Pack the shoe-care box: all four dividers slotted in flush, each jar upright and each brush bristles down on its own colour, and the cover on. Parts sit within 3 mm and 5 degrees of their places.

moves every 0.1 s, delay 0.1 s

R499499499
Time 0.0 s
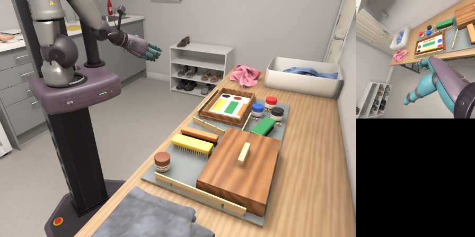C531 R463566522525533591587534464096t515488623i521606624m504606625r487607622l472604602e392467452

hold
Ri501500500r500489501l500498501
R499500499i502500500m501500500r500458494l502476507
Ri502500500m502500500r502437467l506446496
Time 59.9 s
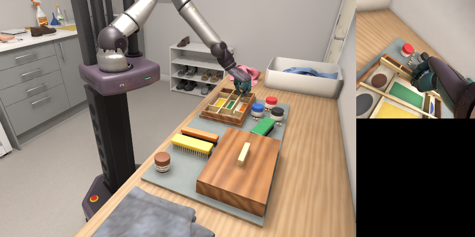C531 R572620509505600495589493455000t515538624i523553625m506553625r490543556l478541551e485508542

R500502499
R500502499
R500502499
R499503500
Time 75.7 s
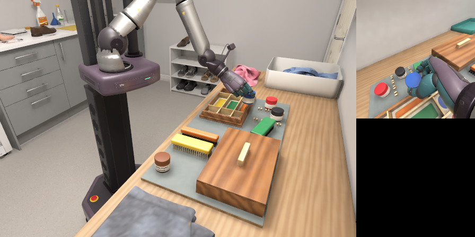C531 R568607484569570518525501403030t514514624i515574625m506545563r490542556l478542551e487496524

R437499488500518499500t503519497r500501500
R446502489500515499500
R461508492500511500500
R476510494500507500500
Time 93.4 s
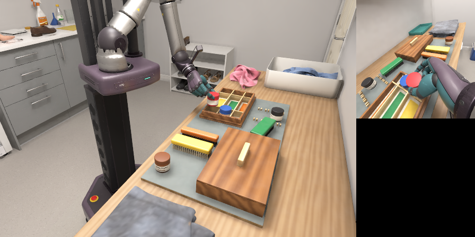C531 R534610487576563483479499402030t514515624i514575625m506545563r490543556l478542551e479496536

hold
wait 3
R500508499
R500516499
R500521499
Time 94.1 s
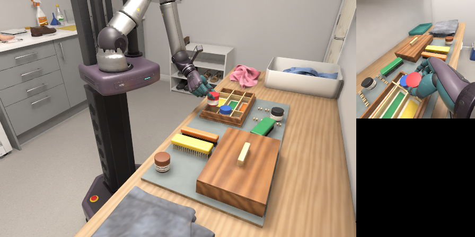C531 R535612487576563483479499402030t514515624i514575625m506545563r490543556l478542551e480498536

R499521500
R499522500
R498523500
R499521499
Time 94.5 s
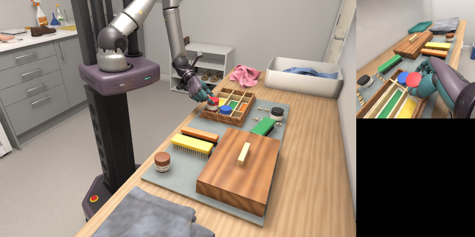C531 R535619487576563483479499402030t514515624i514575625m506545563r490543556l478542551e484505540

R499517499
R499510499
hold
hold
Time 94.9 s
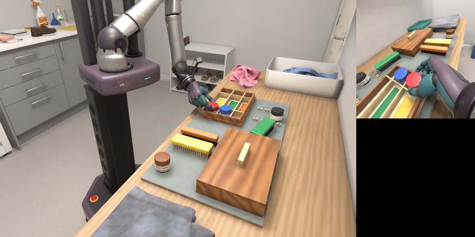C531 R535624487576563483479499402030t514515624i514575625m506545563r490543556l478542551e487509541

R499500500
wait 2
Rt500509499i501491499
Rt499500500i500499500
Rt500498500i500502500
Rt500496500i500504500
Rt500493500i500508500m500499503r500499502l500499501
Rt500494500i500508500m500499507r501497503l501498505
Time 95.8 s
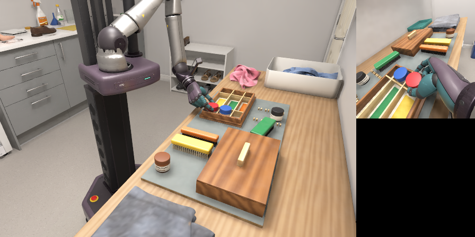C531 R535624487576563483479499402036t515511624i514580625m506545564r490543556l478541551e487509541

Rt500498500i500504500m500498507r500498506l500499504
Rm500499507r500499504l501498504
Rl500499504
Rm500501503r500500502l501499504
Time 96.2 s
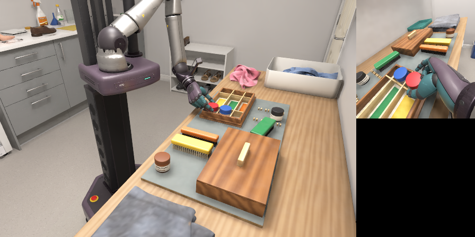C531 R535624487576563483479499402040t515509624i514585625m506543572r490540561l479539556e487509541

Rr500500502l500501503
Rm500500501r500500502l501500502
Rr500500502l500500501
Rr500500502
Rr500500502
R499493499
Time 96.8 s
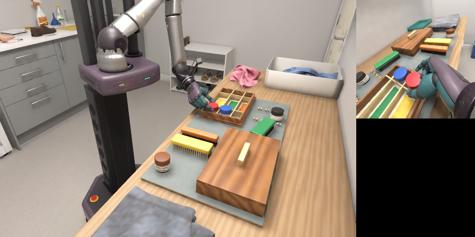C531 R535624487576563483479499402040t515509624i514584625m506543574r490540565l478539560e487509541

R499481498e490484495
R500475489
R501478476500498500500
R503486459500497500500
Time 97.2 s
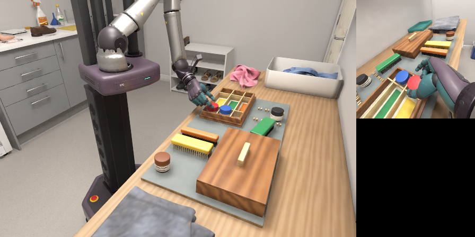C531 R535618485576563484480499402040t515509624i514584625m506543574r490540566l478539560e484504539

R505492443500495500500
R505496432500495500500
R504498425500494500500
R501500423500494500500
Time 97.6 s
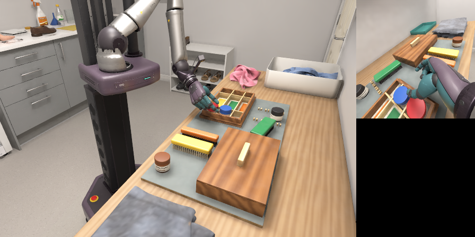C531 R537616466577563488485499401040t515509624i514584625m506543574r490540566l478539560e492505530

R498500423501493500500
R493500424501493500500
R486500424501492500500e528508425
R478500427500492500500
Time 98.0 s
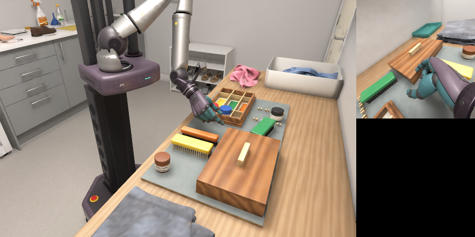C531 R536616441577563493492499400040t515509624i514584625m506543574r490540566l478539560e503507508

R469500430500492500500
R460500436500492500500t500497500i500503500e510513421
R450500442501492500500e506516423
R441500451501492500500e502519426
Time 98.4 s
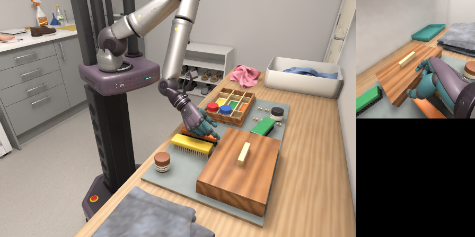C531 R525616420578563500501499400043t515507624i514587625m506543574r490540566l478539560e507511484

R435500460501492500500e498522428
R430500467501492500500e494526429
R428500471501493499500e490529429
R428500473501493499500e484531429
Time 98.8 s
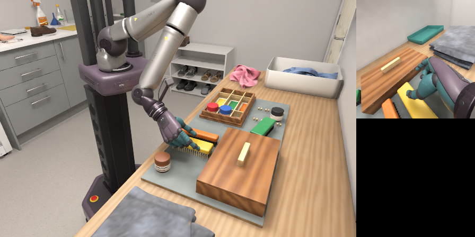C531 R505616408577563507509500400044t515506624i514587625m506543574r490540566l478539560e506518461

R431500475500494499500e479531432
R441503479500494500500e479530442
R456508485e481528455
R472510491e488522471
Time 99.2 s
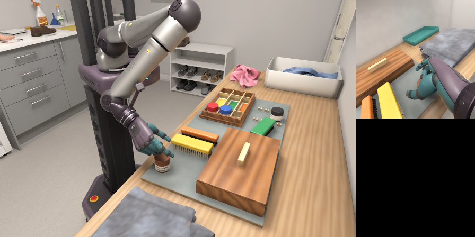C531 R485617401577563512515500401044t515506624i514587625m506543574r490540566l478539560e500528442

hold
hold
hold
R499500500
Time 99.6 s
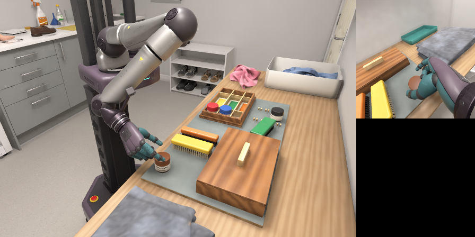C531 R482619400577563512516500401044t515506624i514587625m506543574r490540566l478539560e498531438

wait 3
R499508500
R499515500
R499519499
R499517500
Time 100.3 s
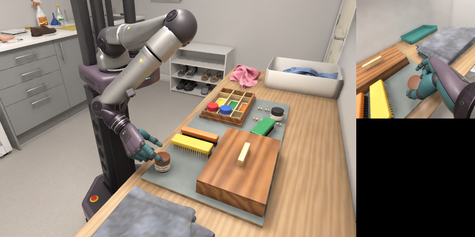C531 R482622400576563513516500401044t515506624i514587625m506543574r490540566l478539560e498534437

R499511500
hold
hold
Rt500505500i500495500
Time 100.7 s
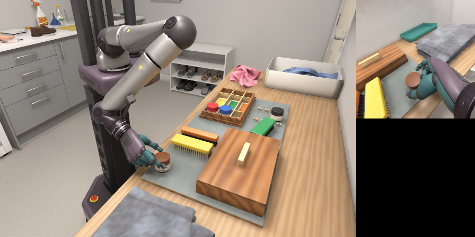C531 R482626400577563512516500401044t515506624i514587625m506543574r490540566l478539560e497536436

hold
hold
Rt500504500i500495500
Rt500504500i500495500
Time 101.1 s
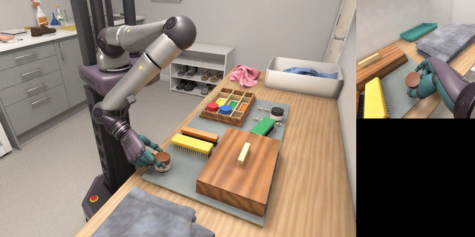C531 R482626400577563512516500401036t515511624i514582625m506543574r490540566l478539560e497536436

Ri500495500
Rt501503500i501495500
Rt501499500i501494500
Rt501502500i501497500
Rt500510499i501491499m500500498r500500498l501501498
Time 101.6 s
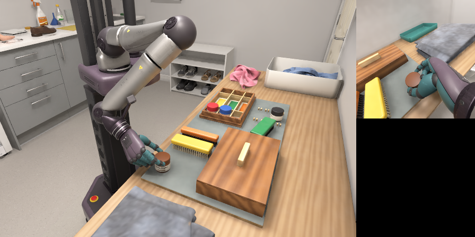C531 R482626400577563512516500401032t515513624i515576626m506543574r490540566l478539560e497536436

Rt500518497i501486497m500500497r500500497
Rt501519497i502484496m500500497l501501497
Rt502519497i502482496m500500497r500500497
Rm500500497r500500497l500500498
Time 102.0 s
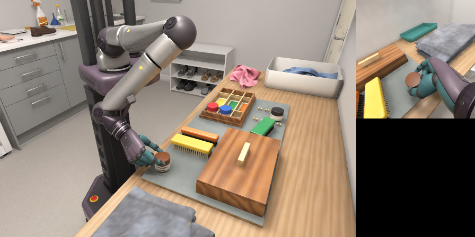C531 R482626400576563512516500401029t515515624i515575625m506543571r490540563l479540557e497536436

Rm500500497l500500498
R499498500m500500497r500500497l500500498
R499493500
R499487500m500500497r500501497l500501498e501492505
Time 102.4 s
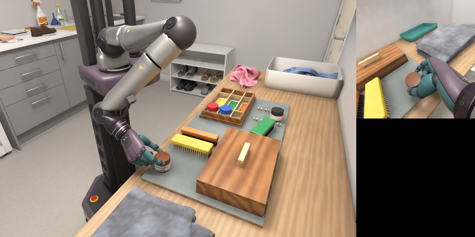C531 R482626400576563512516500401029t515515624i515575625m506543567r490540559l479540554e497536436

R499481501e502487508
R499479501e502485509
R499483501m500501498r500501498l500501498
hold
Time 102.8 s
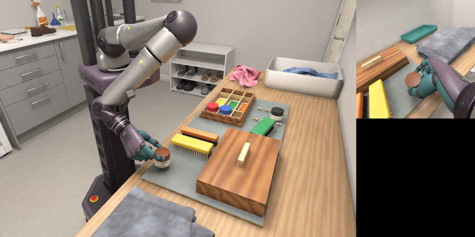C531 R482620400576563512516500401029t515515624i515575625m506544564r490541557l478541552e498531438

hold
Rm500501499r499502499
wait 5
R499499501
hold
hold
R500486502
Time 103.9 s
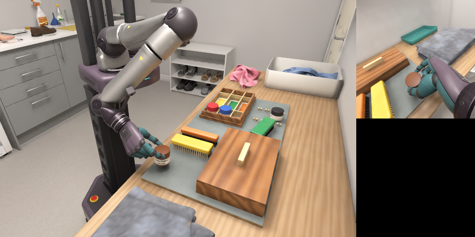C531 R482619400576563512516500401030t515515624i515575625m506545563r490543556l478542551e498531439

R503473505
R512466514500499499500e507467529
R523468523e511465542
R535478534500498500500e516468553
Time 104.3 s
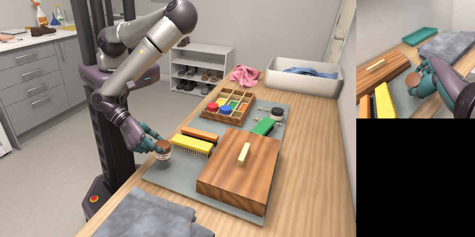C531 R484612402577563513516500401030t515515624i515575625m506545563r490543556l478542551e500522446

R544487542500498500500e516471560
R549494548e513473564
R551498550500498500500e510475567
R551499552e505475569
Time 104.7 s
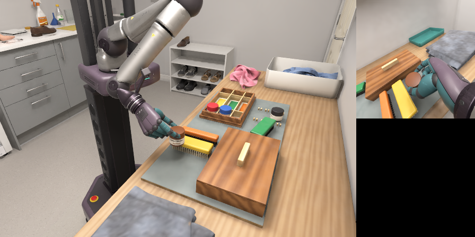C531 R498607415576563514518500402030t515515624i515575625m506545563r490543556l478542551e504513465

R551499552500498500500e500476569
R550499553e494477568
R549499554501498500500e489478568
R548499555501498500500
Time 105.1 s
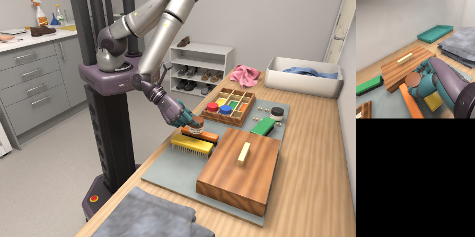C531 R515607431576563515520500402030t515515624i515575625m506545563r490543556l478542551e504505487

R547499556500498500500
R546499556500498500500e479484558
R545499557500498500500e478487556
R544499558e476490553
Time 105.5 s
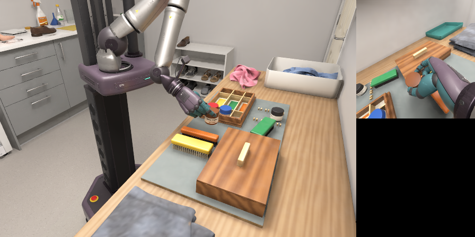C531 R530607448576563517522500402030t515515624i515575625m506545563r490543556l478542551e498500506

R542499560500498500500e475493550
R540499561e474496548
R539499562500498500500e475499546
R537499563501498500500e475502545
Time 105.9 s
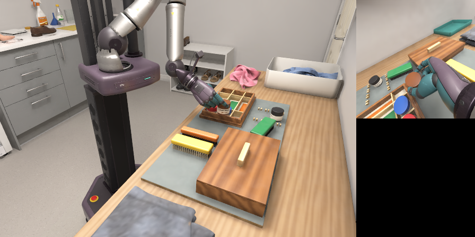C531 R544607467575563518524500403030t515515624i515575625m506545563r490543556l478542551e490498522

R535499564501498500500e475505544
R532499566500498500500
R529499567500498500500
R527499568500497500500t503519497e474510538
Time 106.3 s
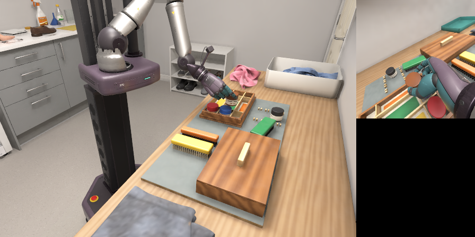C531 R556607487575563520526500403030t515515624i515575625m506545563r490543556l478542551e482500536

R526499569e481506524
R526499569500498499500e490502510
R525499569501498499500e500499498
R524499565501498500500e505500496
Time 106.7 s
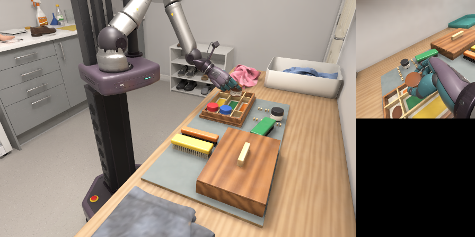C531 R565607509575563522528499404030t516515624i515575625m506545563r490543556l478542551e478501541

R522500559e509502495
R517505545500498500500e513507495
R511510531e513510497
R505509516500499500500
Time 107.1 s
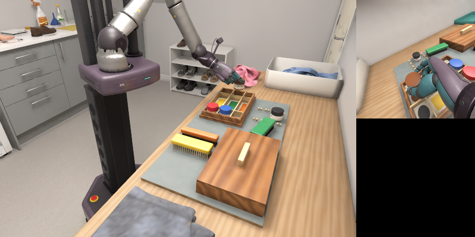C531 R572608527574563523530500405030t516515624i515575625m506545563r490543556l478542551e481502540

hold
hold
hold
hold
